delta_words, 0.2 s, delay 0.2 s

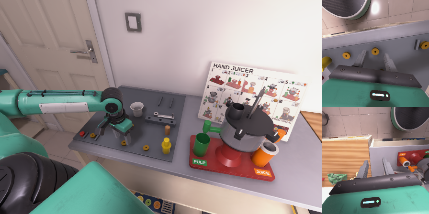R 605 203 83, 0 100 0, -99 0 11, 43. L -166 512 396, 0 100 0, -83 0 55, 54. Base. Head 36 40. Camera 565, 0 64 76, 100 0 0

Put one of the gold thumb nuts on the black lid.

R right 0 L right 2 down 1 away 1 tipaway 0 B500500500 E500500
